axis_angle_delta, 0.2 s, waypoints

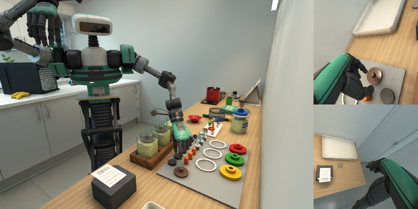R 500 -95 546, 0 0 -100, 100 0 0, 96, tips 15 -12 123, 21 106 124, 4 106 125, -13 107 122, -28 104 102. L 582 333 93, -1 0 -100, -100 3 1, 21, tips 15 -22 125, 15 -73 126, 6 -43 74, -10 -40 66, -21 -39 60. Base. Camera 1147 64 491, -92 28 -27, 29 96 -1

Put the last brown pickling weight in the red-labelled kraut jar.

right position: 0.0 0.0 0.0; rotation: 0.79 0.57 0.21 0.1
left position: 2.6 0.1 -1.8; rotation: 0.26 -0.25 0.93 2.0; gripper: 2.1; thumb: 0.0 0.0 0.0; index: 0.0 0.0 -0.1; middle: 0.0 0.0 0.0; ring: 0.0 0.0 0.0; little: 0.0 0.0 0.0
base: 0.0 0.0 0.0
